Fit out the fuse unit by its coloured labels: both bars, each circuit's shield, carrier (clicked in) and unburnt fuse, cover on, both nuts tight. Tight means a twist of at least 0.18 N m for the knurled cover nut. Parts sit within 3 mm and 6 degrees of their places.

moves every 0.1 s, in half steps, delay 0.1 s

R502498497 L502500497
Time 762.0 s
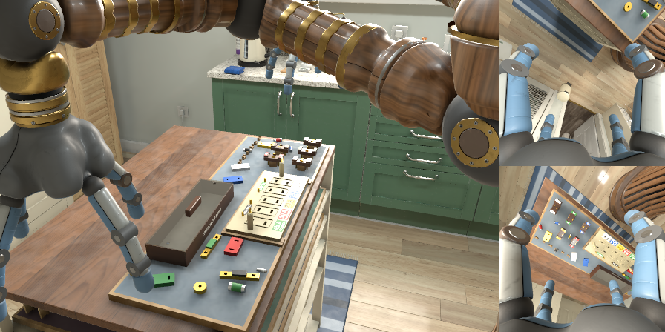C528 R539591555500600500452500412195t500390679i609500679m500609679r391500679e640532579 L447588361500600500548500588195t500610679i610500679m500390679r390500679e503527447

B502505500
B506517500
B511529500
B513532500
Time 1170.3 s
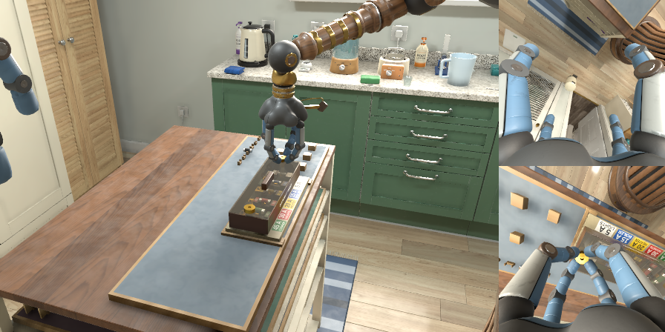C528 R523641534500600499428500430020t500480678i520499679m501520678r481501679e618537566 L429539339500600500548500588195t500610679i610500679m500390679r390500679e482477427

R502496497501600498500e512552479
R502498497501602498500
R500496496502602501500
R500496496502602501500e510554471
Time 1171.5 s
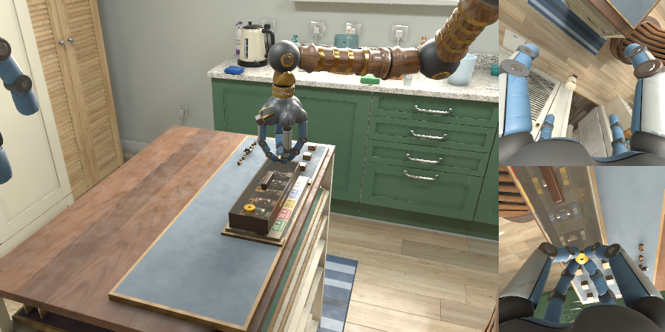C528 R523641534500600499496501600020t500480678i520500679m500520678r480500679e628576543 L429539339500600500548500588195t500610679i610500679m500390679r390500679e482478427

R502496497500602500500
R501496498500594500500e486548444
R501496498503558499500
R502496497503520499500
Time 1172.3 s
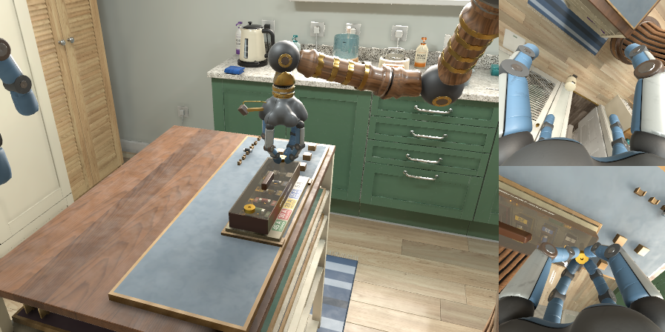C528 R523642534500600500565500576020t500480678i520500679m500520678r480500679e626589528 L429539339500600500548500588195t500610679i610500679m500390679r390500679e482478427

hold
R501494498
hold
hold
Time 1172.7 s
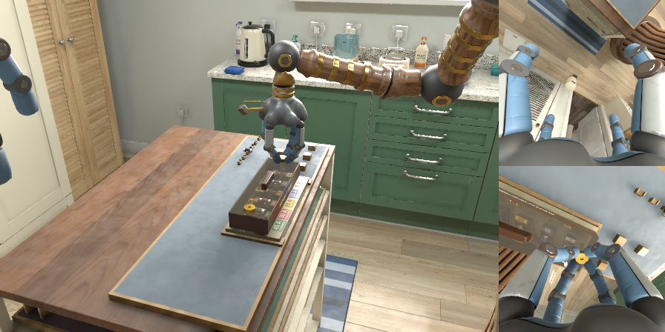C528 R523641534500600500564500576020t500480678i520500679m500520678r480500679e626589528 L429539339500600500548500588195t500610679i610500679m500390679r390500679e482478427

R501494498500498500500t500504498i493501496m500494497r508499496
R501494498500494500500t500501500i499500500m500499500r501500500
R501494498500482500500t500499500i501500500m500501500r499500500
R501496498502466501500t500499500i501500500m500502500r499500500
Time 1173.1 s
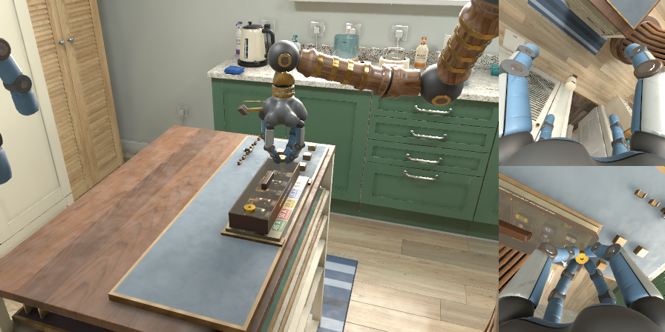C528 R523641534500600500562500579022t500479678i521500679m500521679r479500680e626589529 L429539339500600500548500588195t500610679i610500679m500390679r390500679e482477427

R501496498502440501500t500498499i502500499m500502499r498500499e500464544
R504498498500418500500t500497499i503500499m500502499r498501499
R503498499498406499500t500496499i504499499m501503499r496501499e498442561
R501498498498400499500t500497500
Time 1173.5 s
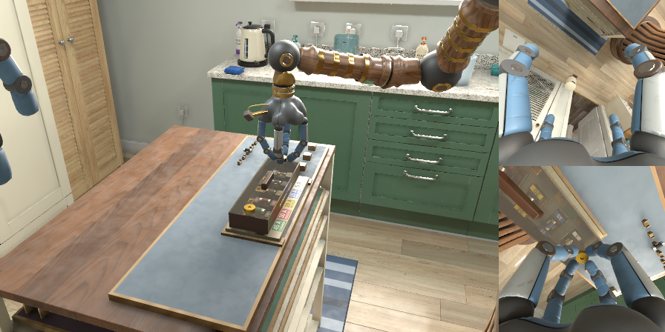C528 R523641534500600501507499600028t500476677i524500678m500524678r477500679e627579540 L429539339500600500548500588195t500610679i610500679m500390679r390500679e482478427

R501498498499398502500t500499501m500502501r496500500e493434558
R501498498497398501500t500499501r498500500
R503496499498398499500m500501501
R501498498500396500500i501501500e483438543
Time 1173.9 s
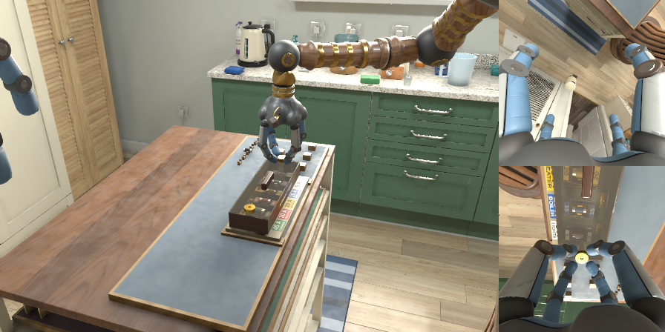C528 R523641534500600500435500576032t500474678i526499678m500526679r473500679e626565551 L429539339500600500548500588195t500610679i610500679m500390679r390500679e482478427

R502498497500396500500
R501498498498398499500
R501498498498398499500e477440533
R501496498499398502500
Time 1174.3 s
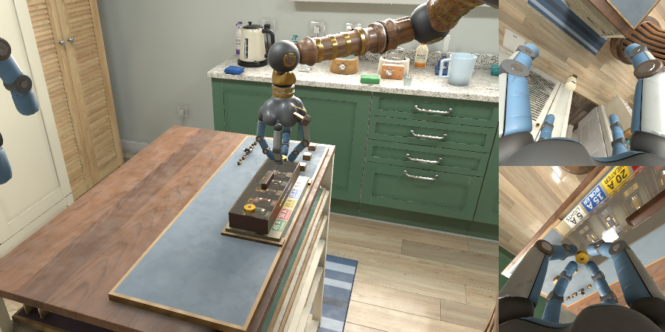C528 R523641534501600500402501518033t500474678i527500678m500526679r473500679e624555558 L429539339500600500548500588195t500610679i610500679m500390679r390500679e482478427

R501496498499398502500
R502498497500398500500e470442524
R502498497500398500500
R501496498500396500500
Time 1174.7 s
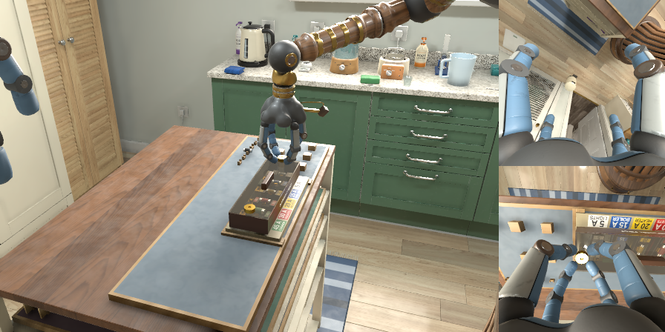C528 R523641534500600500417500444033t500474678i527500678m500526679r473500679e620542564 L429539339500600500548500588195t500610679i610500679m500390679r390500679e482478427

R501496498500396500500
R501496498500398500500
R502498497500398500500e465452510
R501498498500404500500
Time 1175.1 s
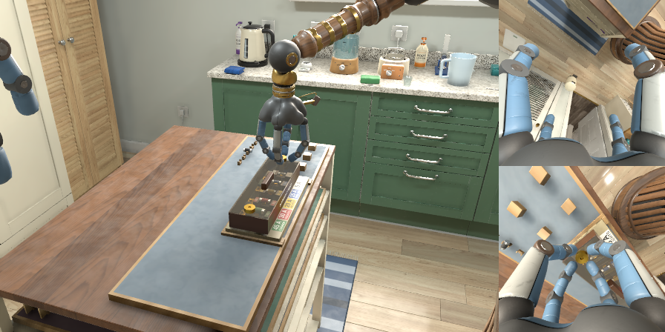C528 R523641534500600500481500402033t500474678i527500678m500526679r473500679e615531567 L429539339500600500548500588195t500610679i610500679m500390679r390500679e482478427

R501498498500440500500
hold
hold
hold
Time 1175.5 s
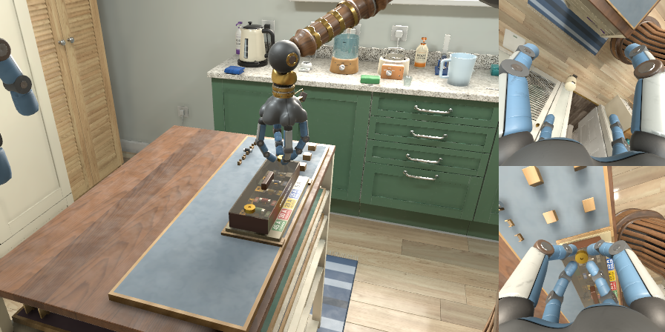C528 R523641534500600500517500402033t500474678i527500678m500526679r473500679e611525569 L429539339500600500548500588195t500610679i610500679m500390679r390500679e482477427

R501498498500500500500
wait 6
R502498497
hold
R502500497
hold
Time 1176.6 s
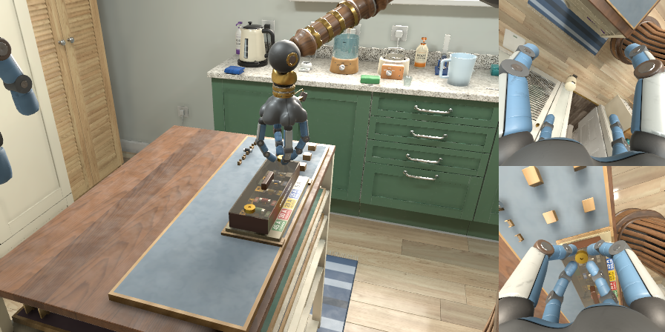C528 R523641534500600500517500402033t500474678i527500678m500526679r473500679e611525569 L429539339500600500548500588195t500610679i610500679m500390679r390500679e482477427

hold
R499498497500502500500t500502500i498500500m500498500r502500500
R499498497500506500500t500504500i496500500m500495500r504500500
R500498496500518500500r504500500
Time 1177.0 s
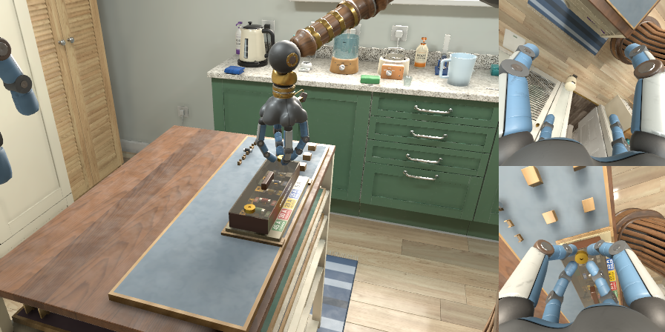C528 R523641534500600500516500401031t500475678i526500678m500526679r474500679e611525568 L429539339500600500548500588195t500610679i610500679m500390679r390500679e482477427

R500498496500534500500t500504500i496500500m500495500r505500500
R502498497500560500500t500504500i496500500m500495500r505500500
R502498497500584500500t500499500i496500500m500495500r505500500e511534493
R501498498500594500500i496500500m500499500r501500500
